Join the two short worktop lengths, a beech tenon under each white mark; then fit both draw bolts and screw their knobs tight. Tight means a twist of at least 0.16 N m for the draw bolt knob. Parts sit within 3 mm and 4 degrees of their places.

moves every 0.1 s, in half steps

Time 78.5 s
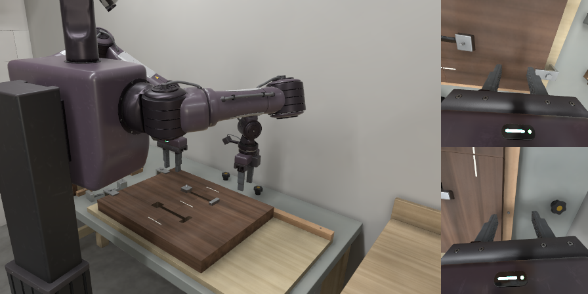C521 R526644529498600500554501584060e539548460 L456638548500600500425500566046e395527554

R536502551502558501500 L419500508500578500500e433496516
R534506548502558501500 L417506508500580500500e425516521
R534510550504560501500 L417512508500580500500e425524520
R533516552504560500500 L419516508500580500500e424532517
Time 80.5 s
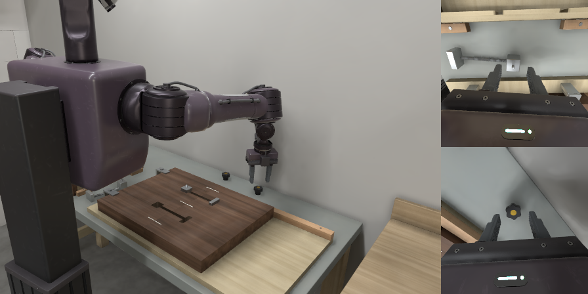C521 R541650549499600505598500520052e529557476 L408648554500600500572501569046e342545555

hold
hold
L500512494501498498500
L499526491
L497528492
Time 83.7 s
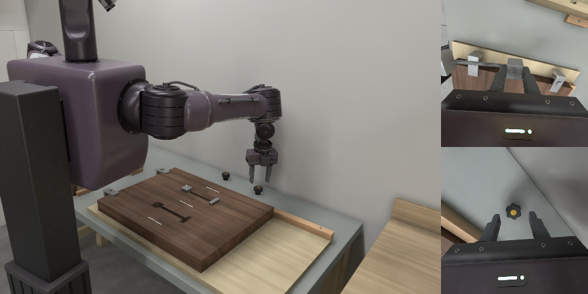C521 R541650549499600505598500520052e529557476 L416632543500600500546499589029e348538557

L550502434500444500500e580490521
L550504434498444499500e589484514
L550506434498442499500e591492511
L549508436500442500500
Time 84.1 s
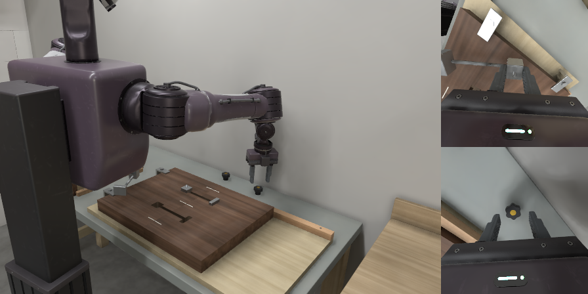C521 R541650549499600505598500520052e529557476 L427633529500600500505500600029e367536560

L549508436500444500500
L551508437498444499500e591504493
L549508436498442499500e592494485
L549508436498442499500e587504481
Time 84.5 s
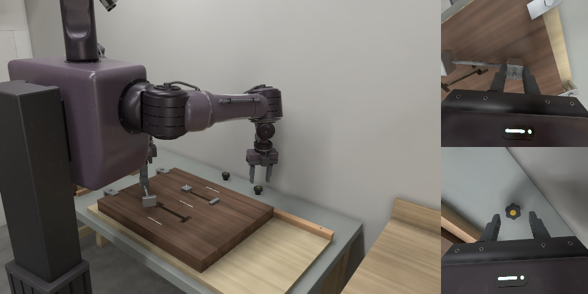C521 R541650549499600505598500520052e529557476 L439636515500600500463500593029e388537559

L549508436498444499500
R497498497 L547508437500446500500e580514474
L538512448501454498500e568500471
L529518460499464497500e548504476
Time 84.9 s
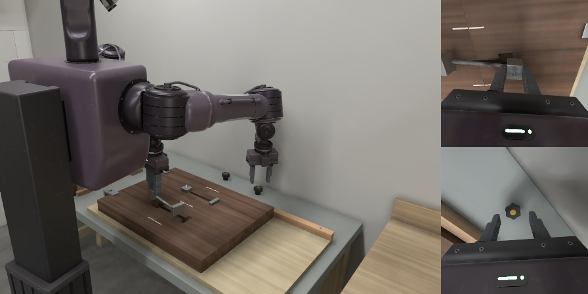C521 R541650549499600505598500520052e529557476 L449638503500600501430499571029e406539553

L513512477498480499500
hold
hold
hold
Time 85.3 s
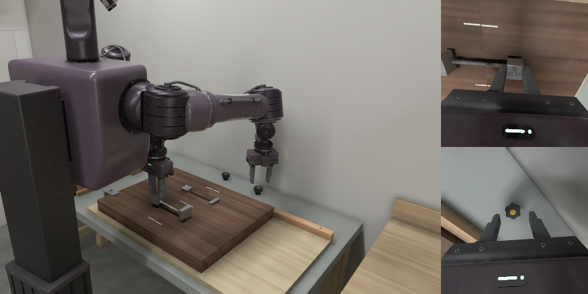C521 R541650549499600505598500520052e529557476 L451640500500600500424500565029e409540551

hold
hold
L496498500
hold
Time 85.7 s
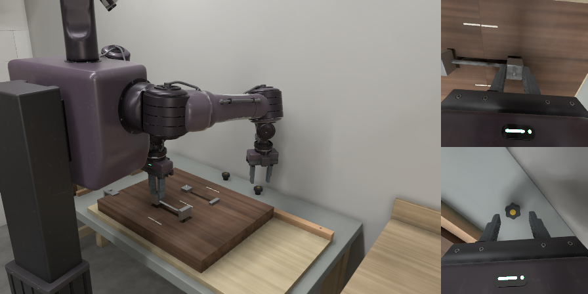C521 R541650549499600505598500520052e529557476 L451640500500600500424500565029e409540551

hold
hold
hold
L499502497501498498500
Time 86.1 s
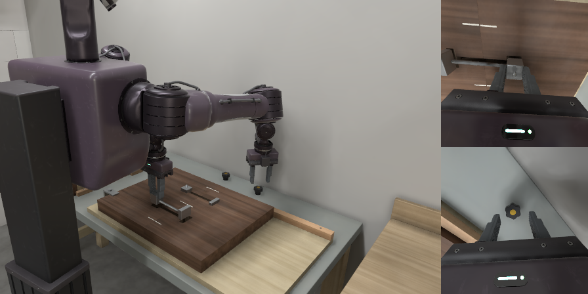C521 R541650549499600505598500520052e529557476 L451640500500600500424500565029e409540551

L501504498501496496500
L498506499
L498506499
L498506499
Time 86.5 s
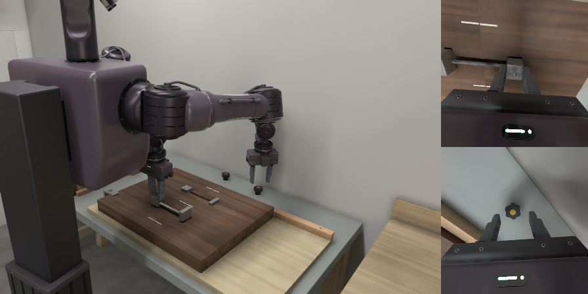C521 R541650549499600505598500520052e529557476 L451642500501600501423500564029e410541551

L499508497
L499510497
L498512499
L497516501
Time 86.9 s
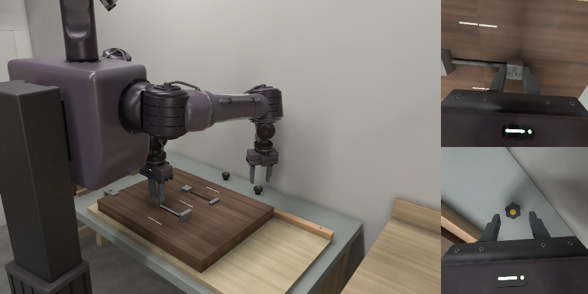C521 R541650549499600505598500520052e529557476 L451644500501600501423500564029e410543551

L497520501
L497522501
L497522501
L497520501
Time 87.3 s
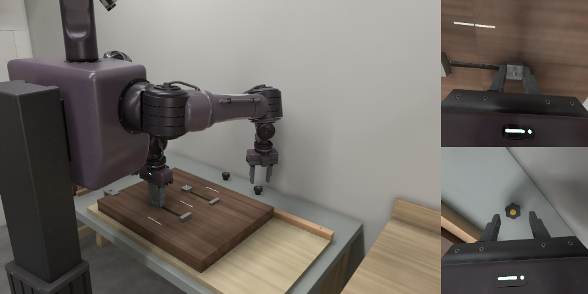C521 R541650549499600505598500520052e529557476 L451648500502600500423501564029e410545551

L497516501
L498514499
hold
hold
L498506499
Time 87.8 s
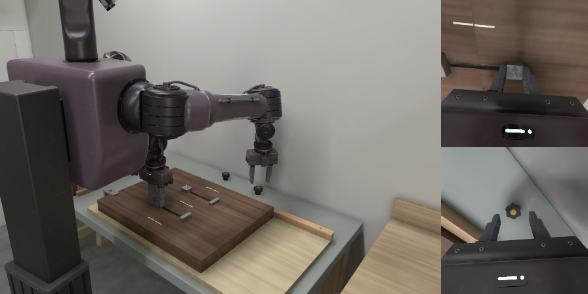C521 R541650549499600505598500520052e529557476 L451648500502600500423501564029e410545551

L498502499501500503511
L498500499
hold
hold
